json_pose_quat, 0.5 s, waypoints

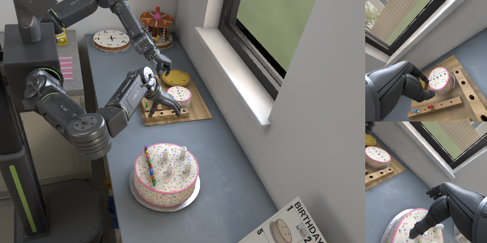R 462 -260 1132, 0 0 -100, 100 0 0, 81, tips 13 -10 103, 18 89 104, 3 90 105, -11 90 102, -24 88 86. L 555 21 1100, 4 3 -100, -98 -21 -5, 10, tips 13 -23 105, 13 -56 106, 6 -37 62, -9 -33 55, -18 -33 50. Base. Camera 125 -1096 1909, 34 67 -67, 93 -35 12
{"right": {"position": [0.462, -0.260, 1.132], "rotation": [0.001, -0.708, -0.707, -0.001], "gripper": 0.081, "thumb": [0.013, -0.010, 0.103], "index": [0.018, 0.089, 0.104], "middle": [0.003, 0.090, 0.105], "ring": [-0.011, 0.090, 0.102], "little": [-0.024, 0.088, 0.086]}, "left": {"position": [0.555, 0.021, 1.100], "rotation": [0.026, -0.779, 0.626, -0.006], "gripper": 0.010, "thumb": [0.013, -0.023, 0.105], "index": [0.013, -0.056, 0.106], "middle": [0.006, -0.037, 0.062], "ring": [-0.009, -0.033, 0.055], "little": [-0.018, -0.033, 0.050]}, "base": [0.000, 0.000, 0.000]}

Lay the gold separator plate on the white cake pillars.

{"right": {"position": [0.462, -0.261, 1.132]}, "left": {"position": [0.554, 0.021, 1.100], "index": [0.012, -0.056, 0.106]}, "base": [0.004, 0.004, 0.009]}
